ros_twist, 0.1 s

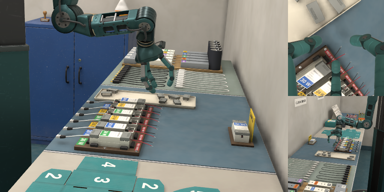R 363 -175 89, 29 -21 -93, -15 -97 18, 57, tips 0 -37 152, 32 18 153, -32 18 152. Base. Camera -401 -1351 462, 49 82 -28, 86 -50 5

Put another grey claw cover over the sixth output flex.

twist: {linear: {x: 0.249, y: 0.060, z: -0.010}, angular: {x: 0.09, y: 0.13, z: -0.09}}
gripper: {position: 0.056}
thumb: {thumb_x: 0.000, thumb_y: 0.000, thumb_z: 0.000}
index: {index_x: 0.000, index_y: 0.000, index_z: 0.000}
middle: {middle_x: 0.000, middle_y: 0.000, middle_z: 0.000}
cmd_vel: {linear: {x: 0.000, y: 0.000}, angular: {z: 0.00}}
